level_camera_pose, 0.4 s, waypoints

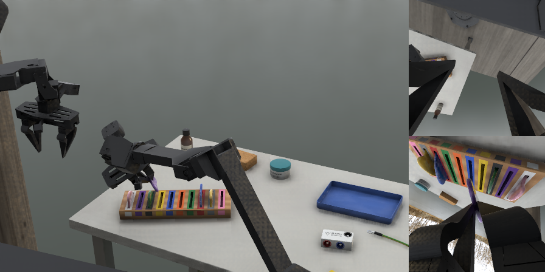R -176 827 1463, 30 73 62, -85 49 -18, 5. L -392 719 1422, -3 100 6, -91 -5 40, 66. Camera 941, -2 44 90, 100 5 0
R456707616530573562415549482005 L402680606497600506409495540066

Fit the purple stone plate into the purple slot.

R453706618520576562406532491000
